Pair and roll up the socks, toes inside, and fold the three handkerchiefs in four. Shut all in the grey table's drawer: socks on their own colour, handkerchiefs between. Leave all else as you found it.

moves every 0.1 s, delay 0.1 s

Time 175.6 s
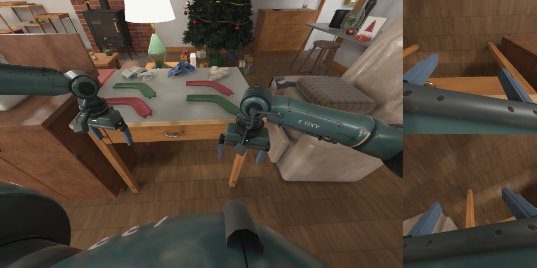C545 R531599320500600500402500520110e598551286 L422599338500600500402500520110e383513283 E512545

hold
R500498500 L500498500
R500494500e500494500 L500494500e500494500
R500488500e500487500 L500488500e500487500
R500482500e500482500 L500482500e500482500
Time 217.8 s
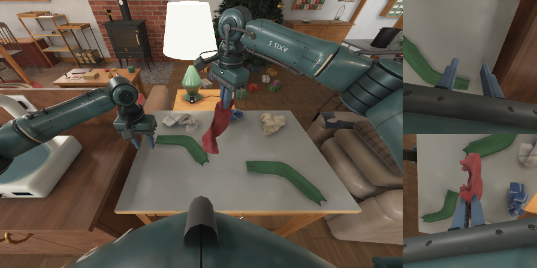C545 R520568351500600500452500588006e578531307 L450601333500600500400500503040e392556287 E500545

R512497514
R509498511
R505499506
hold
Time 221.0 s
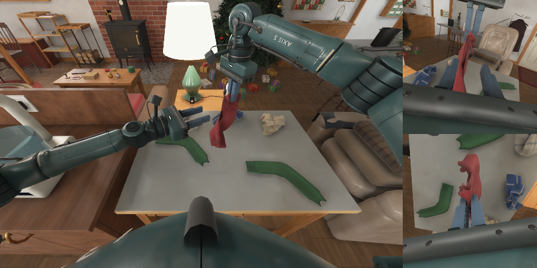C545 R526567358500600500453500588006e578530307 L504572345589500545545502411040e391570280 E500545

hold
hold
hold
R497500499
R493500497
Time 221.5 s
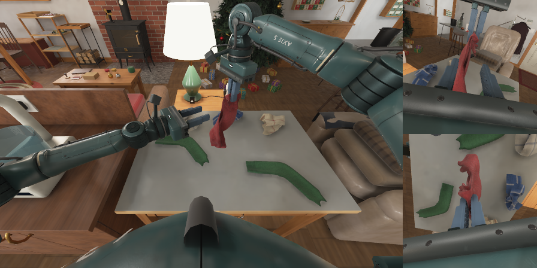C545 R526567358500600500453500588006e578530307 L504572345588500547547500412040e391570280 E500545

R490500495
R489500494
R488500494
R487500493
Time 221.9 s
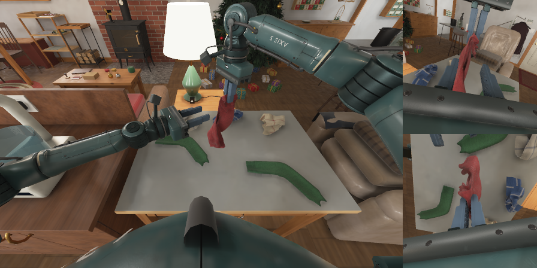C545 R522567356500600500453500588006e576530308 L504572345588500547547500412040e391570280 E500545

R486500492
R485500492
R484500492
R484500492
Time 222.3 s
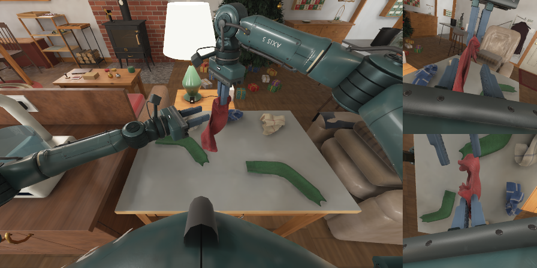C545 R515567353500600500453500588006e573530309 L504572345588500547547500412040e391570280 E500545

R485500492
R485500492
R485500492
R486500492
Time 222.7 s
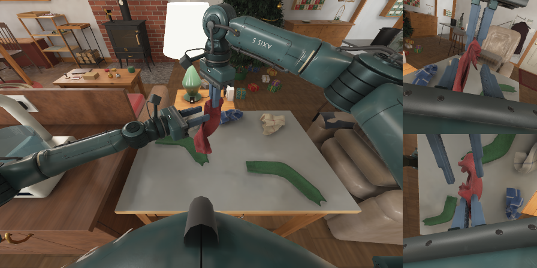C545 R509567349500600500453500588006e569529309 L504572345588500547547500412040e391570280 E500545

R486500493
R488500494
R489500494
R490500495
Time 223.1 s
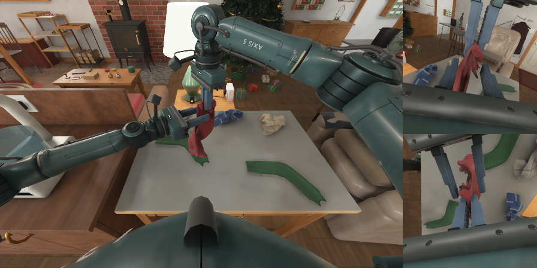C545 R504567346500600500453500588006e567529310 L504572345588500547547500412040e391570280 E500545

R492499496
R495500497
R497500498
hold
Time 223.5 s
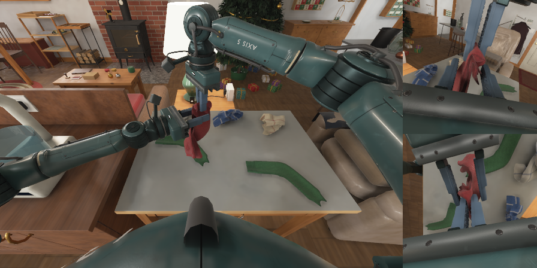C545 R500567345500600500453500588006e565529310 L504572345588500547547500412040e391570280 E500545

hold
hold
hold
R500502500
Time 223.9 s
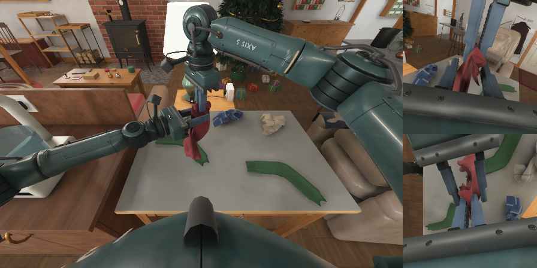C545 R500567344500600500452500588006e564529310 L504572345588500547547500412040e391570280 E500545

R500503500
hold
R500501500
hold
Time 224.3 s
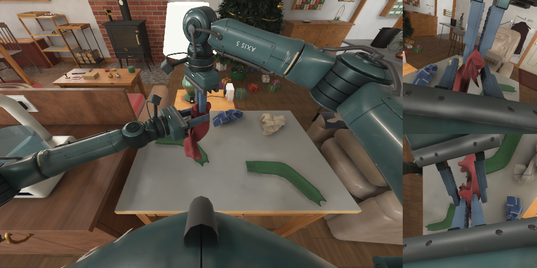C545 R500568344500600500453500588006e564530310 L504572345588500547547500412040e391570280 E500545

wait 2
L500500500500500500493
hold
L500500500500500500493
L500500500500500500493
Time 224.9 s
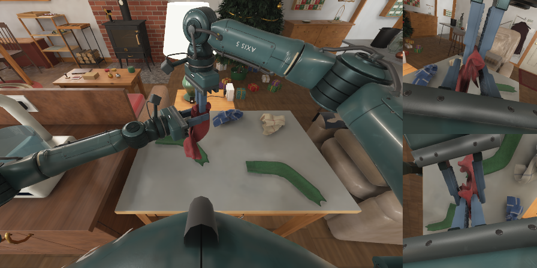C545 R500568344500600500453500588006e564530310 L504572345588500547547500412033e391570280 E500545

L500500500500500500493
L500500500500500500493
L500500500500500500493
L500500500500500500493
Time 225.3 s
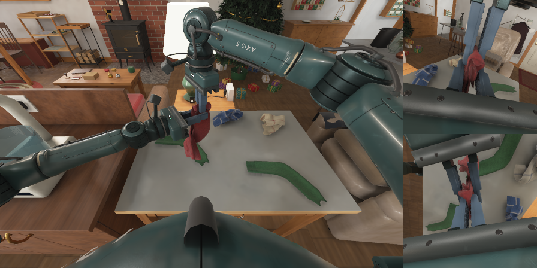C545 R500568344500600500453500588006e564530310 L504572345588500547547500412019e391570280 E500545

L500500500500500500494
L500500500500500500495
L500500500500500500497
hold
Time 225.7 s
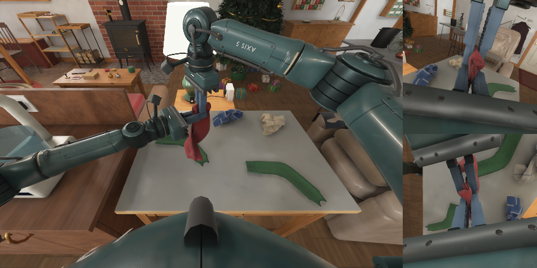C545 R500568344500600500453500588006e564530310 L504572346588500547547500412008e391570280 E500545

hold
L500500500500500500497
hold
hold
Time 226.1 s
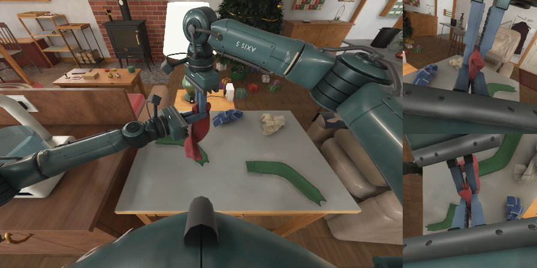C545 R500568344500600500453500588006e564530310 L504572346588500547547500412007e391570280 E500545

hold
hold
R500500500500500500540
R500500500500500500540
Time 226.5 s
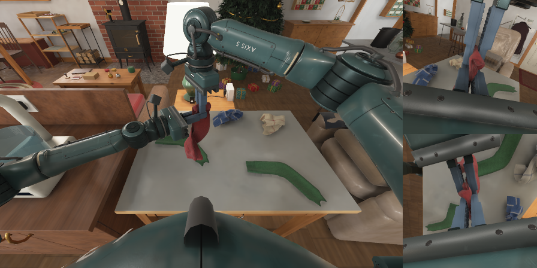C545 R500568344500600500453500588006e564530310 L504572346588500547547500412007e391570280 E500545

R500500500500500500540
R500500500500500500533
hold
hold
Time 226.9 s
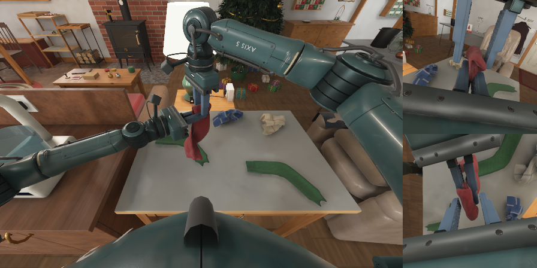C545 R500568344500600500453500588040e564530310 L504572346588500547547500412007e391570280 E500545

hold
hold
hold
hold
R500498500
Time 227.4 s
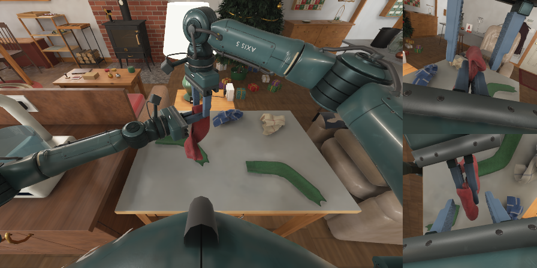C545 R500568344500600500453500588055e564530310 L504572346588500547547500412007e391570280 E500545

R501495501
R502491501
R503487501e502487498
R503486502e502483497
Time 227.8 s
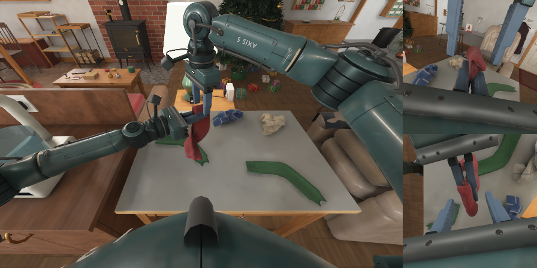C545 R500565344500600499453500588055e564529310 L504572345588500547547500412007e391570280 E500545

R504487502
R506491503
R509495505
R514498507
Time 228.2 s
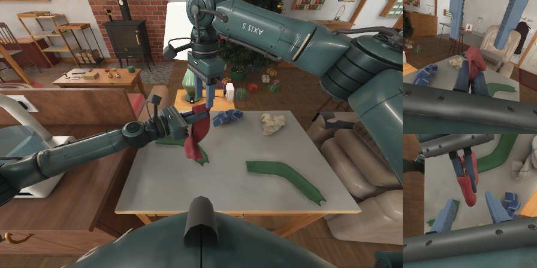C545 R503560346500600500453500588055e565523309 L504572346588500547547500412007e391570280 E500545

R519499510
R522499512
R524499513
R525499513
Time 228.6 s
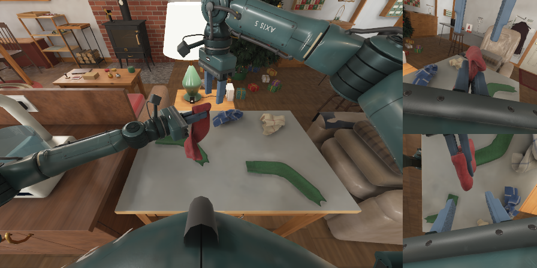C545 R512560351500600500453500588055e571523308 L504572345588500547547500412007e391570280 E500545

R524500513
R521500511
R516499509
R511499506
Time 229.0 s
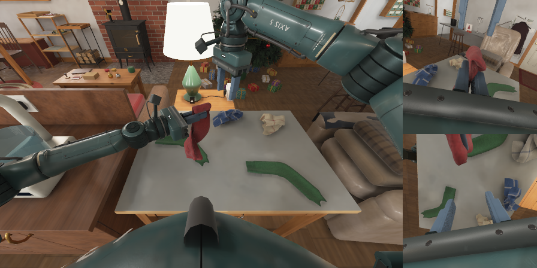C545 R521560356500600499453500588055e575524307 L504572346588500547547500412007e391570280 E500545

hold
hold
R500500500
hold
L500500500504500502500
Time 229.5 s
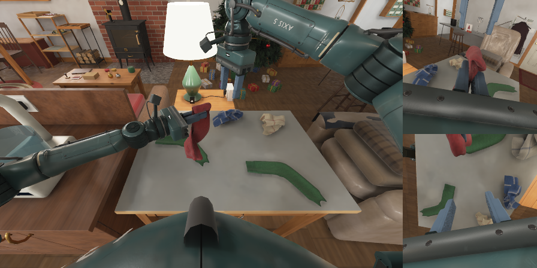C545 R523559356500600500453500588055e576524307 L504572346588500547547500412007e391570280 E500545

L500500500514500507500
L500500500524500513500
L500500500533500518500
L500500500538500521500
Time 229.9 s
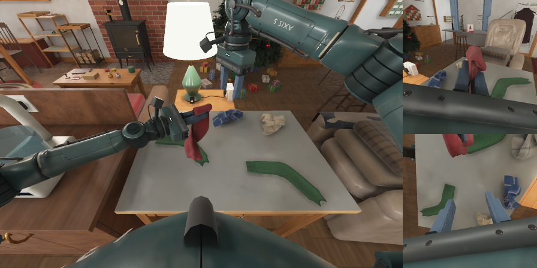C545 R523559356500600500453500588055e576524307 L504572346588500547544537418007e391570280 E500545

L500500500540500522500
L500500500540501522500
L500500500539501522500
L500500500540500521500
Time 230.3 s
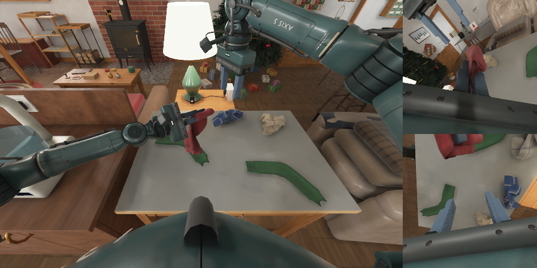C545 R523559356500600500453500588055e576524307 L504572346588501547522588457006e391569280 E500545

L500499500540500521500
L500500500540500522500
L500499500540500522500e497485506
L500500500540500522500e497484506
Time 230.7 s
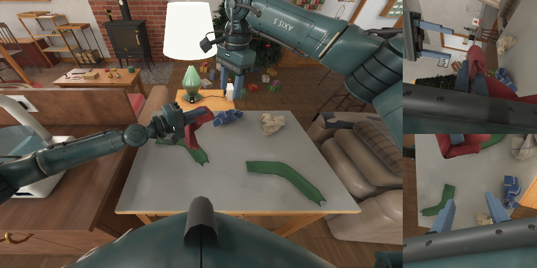C545 R523559356500600500453500588055e576524307 L504572346588500547495599509006e391569281 E500545

L500500500540500521500
L500500500540500522500e499491504
L500500500540500522500
L500500500540500522500e499490504
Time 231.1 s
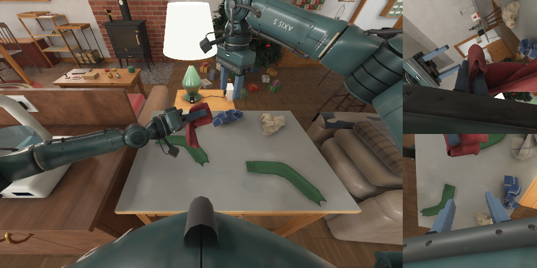C545 R523560356500600500453500588055e576524307 L504572345588500547466571562006e390564283 E500545

L500500500540500522500
L500499500540500522500
L500501500540500522500
L500500500540500522500
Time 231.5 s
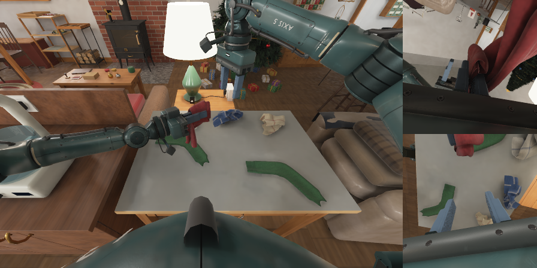C545 R523559356500600500453500588055e576524307 L504572345588500547453502588006e390559285 E500545

L500500500540500522500
L500500500541501522500
L500500501541501522500
L500500500537500520500
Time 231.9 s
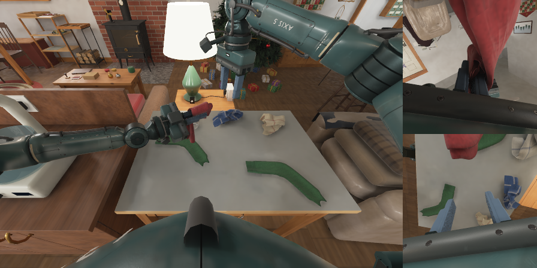C545 R523559356500600500453500588055e576524307 L504572346588500547461445573006e390557286 E500545

L500500500531500517500
L500500500522500512500e500494502
hold
L500499500503500501500
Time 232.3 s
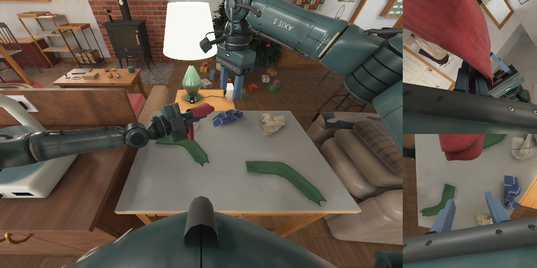C545 R523559356500600500453500588055e576524307 L504572346588500547476414545006e390555286 E500545

hold
hold
hold
hold
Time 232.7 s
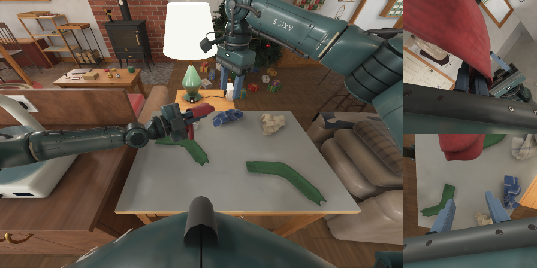C545 R523560356500600500453500588055e576524307 L504572346588500547476413544006e390555286 E500545

hold
hold
hold
hold
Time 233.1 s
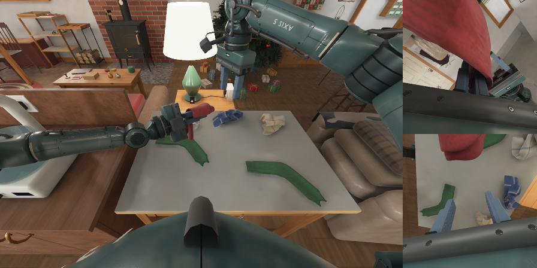C545 R523560356500600500453500588055e576524307 L504572346588500547476413544006e390555286 E500545

hold
hold
hold
hold
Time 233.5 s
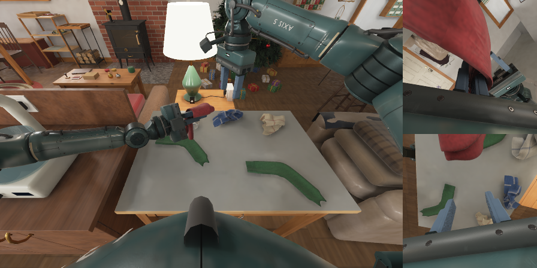C545 R523560356500600500453500588055e576524307 L504572346588500547476413544006e390555286 E500545

hold
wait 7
L500501499
L501503498499501502500
L501506495498503505500e499490502
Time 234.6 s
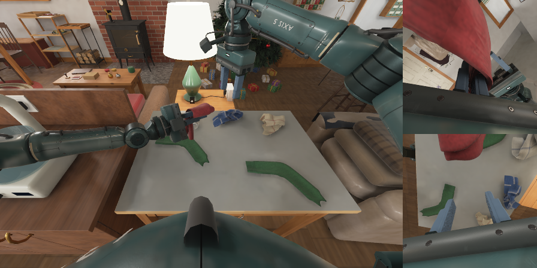C545 R523560356500600500453500588055e576524307 L504572345588500547477413544006e390555286 E500545

L500509492497504507500e499481504
L497512491496505510500e498474504
L492516492494504512500e498471503
L486519494493503514500e498468501
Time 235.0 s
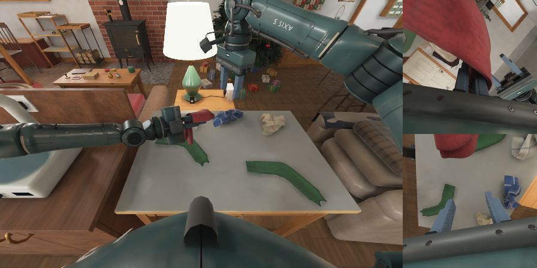C545 R523560356500600500453500588055e576524307 L503577342590514541490414550006e389548288 E500545

Re500500500 L481520495493501515500e497467499
L476519498493499515500e497466497
L473516501494497514500
L473513503495496513500
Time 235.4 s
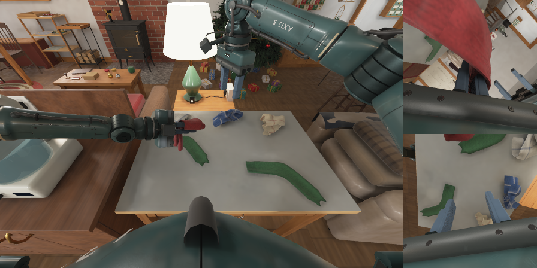C545 R523560356500600500453500588055e576524307 L494586341585537538508420559006e388535287 E500545

L476510503496496510500
L483506502497497507500
L490503501498498504500
hold
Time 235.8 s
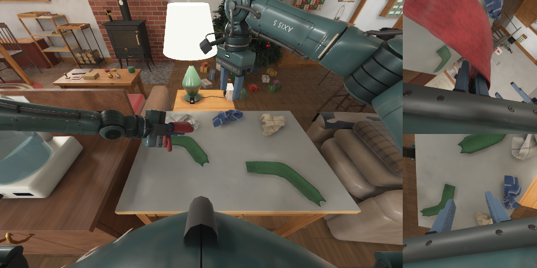C545 R523560356500600500453500588055e576524307 L485590342577549540515425564006e387525285 E500545

hold
hold
hold
hold
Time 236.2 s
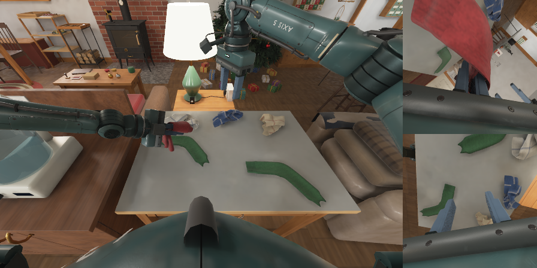C545 R523560356500600500453500588055e576524307 L484590342577550541515425564006e387524285 E500545

L501500500
hold
hold
hold
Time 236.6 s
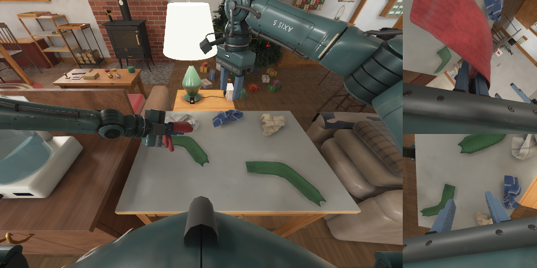C545 R523560356500600500453500588055e576524307 L484590342577550541515425564006e387524285 E500545

hold
hold
hold
hold
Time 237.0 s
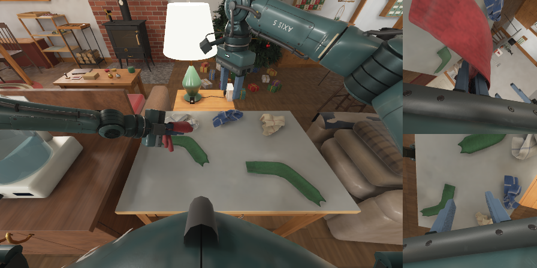C545 R523560356500600500453500588055e576524307 L484590342577550541515425564006e387524285 E500545

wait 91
L500501500509505505500
L500501500518512510500
L500500499526517514500
L501499500532521517500
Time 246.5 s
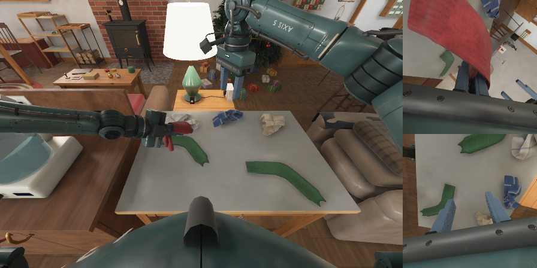C545 R523560357500600500453500588055e576524307 L484590342577550541525419552006e387526285 E500545

L500501500534522518500
L500500500534522518500
L500500500534522519500
L500500500534522519500
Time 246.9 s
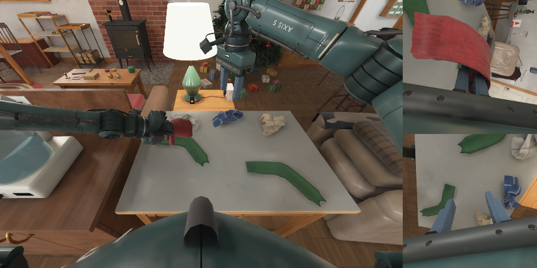C545 R523560356500600500453500588055e576524307 L484590342577550541556417497006e387526285 E500545

L500500500534523518500
L500500500534523518500
L500499500535522518500
L500500499534522518500
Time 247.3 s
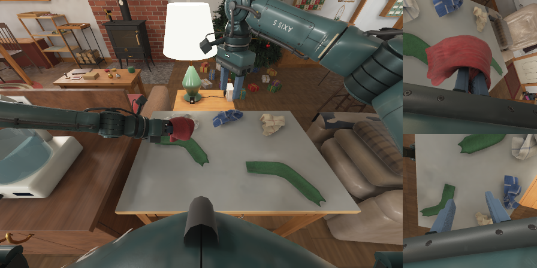C545 R523560356500600500453500588055e576524307 L484590342577550540563451440007e387525285 E500545

L500500499534522518500
L500500500534522518500
L500500500529519516500
L500500500522514512500
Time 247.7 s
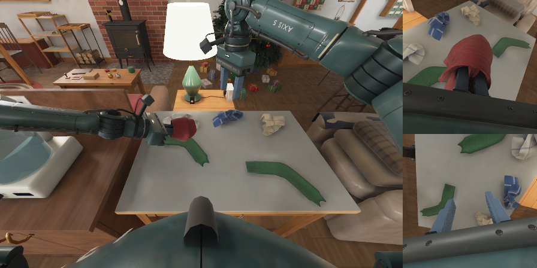C545 R523560356500600500453500588055e576524307 L484590342577550541540513409007e387525285 E500545

L500500500512508506500
hold
hold
hold
